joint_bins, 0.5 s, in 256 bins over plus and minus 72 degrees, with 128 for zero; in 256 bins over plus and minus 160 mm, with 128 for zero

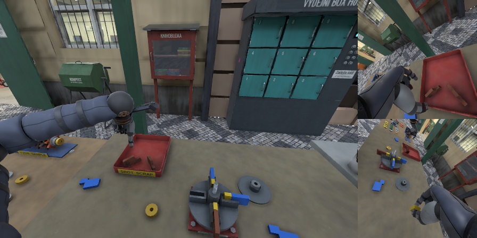R joints 117 59 -105 70 -48 83 122, 559 -361 1053, -1 0 -100, 34 94 0, 0, tips 15 38 124, 16 58 125, 6 45 63, -10 42 56, -22 42 51. L joints 105 69 -92 115 62 -99 84, 507 383 992, -3 4 -100, -72 -69 -1, 44, tips 15 -6 124, 15 -88 126, 6 -44 73, -10 -40 65, -21 -39 59. Torso joints 603. Base. Camera 135 31 1341, 82 30 -48, 34 -94 0

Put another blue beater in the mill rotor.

128 128 128 128 128 128 128 0 128 128 128 128 128 128 128 128 128 128 128 128 128 128 128 133 102 133 141 139 123 113 124 128 128 128 128 128 128 128 128 128 128 128 128 128 128 128 128 128 128 128
